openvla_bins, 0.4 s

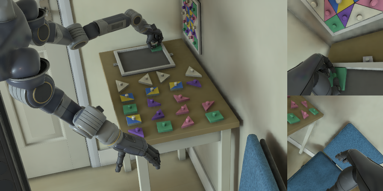R -21 215 1359, 9 84 54, 97 -19 13, 96, tips 15 -12 123, 21 106 124, 4 106 125, -13 107 122, -28 104 102. L 61 -241 2207, 12 82 56, -67 48 -56, 3, tips 18 -33 106, 19 -58 108, 6 -43 69, -10 -40 62, -21 -40 56. Base. Camera 1001, -9 -84 -54

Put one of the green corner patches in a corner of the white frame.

128 128 128 128 128 128 255 128 128 128 128 128 128 128 128 128 128 128 128 128 128 128 128 128 128 128 128 128 16 128 131 129 128 125 129 128 128 128 128 128 128 128 128 128 128 128 128
